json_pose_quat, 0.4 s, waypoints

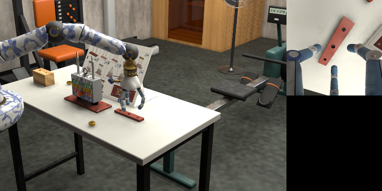R 534 -406 52, -1 0 -100, 100 1 -1, 68, tips 0 -42 147, 36 21 147, -36 21 147. Base. Camera -611 -1532 773, 68 62 -39, 67 -74 0
{"arm": {"position": [0.534, -0.406, 0.052], "rotation": [0.003, -0.702, -0.712, 0.002], "gripper": 0.068, "thumb": [0.000, -0.042, 0.147], "index": [0.036, 0.021, 0.147], "middle": [-0.036, 0.021, 0.147]}, "base": [0.000, 0.000, 0.000]}

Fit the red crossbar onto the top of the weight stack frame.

{"arm": {"position": [0.534, -0.404, 0.013], "middle": [-0.036, 0.020, 0.146]}}
